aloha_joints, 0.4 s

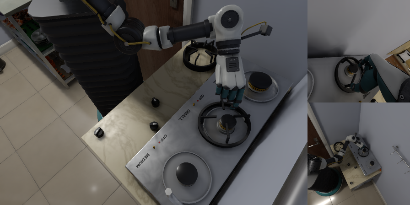R joints 31 16 70 -31 -94 78, 507 -480 179, 0 -13 -99, 1 -99 13, 40, tips 15 9 125, 15 84 125, 6 44 75, -9 40 66, -21 39 59. Torso joints 449. Base. Camera 307 -798 683, -7 53 -84, 100 -2 -9
[0.546, 0.271, 1.223, -0.541, -1.645, 1.354, 0.41, 0.015, 0.009, 0.125, 0.015, 0.084, 0.125, 0.006, 0.044, 0.075, -0.009, 0.040, 0.066, -0.021, 0.039, 0.059, 0.449, 0.000, 0.000, 0.000]

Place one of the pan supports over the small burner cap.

[0.531, 0.222, 1.116, -0.675, -1.617, 1.500, 0.41, 0.015, 0.010, 0.125, 0.015, 0.085, 0.125, 0.006, 0.043, 0.075, -0.009, 0.040, 0.066, -0.021, 0.039, 0.059, 0.449, 0.000, 0.000, 0.000]
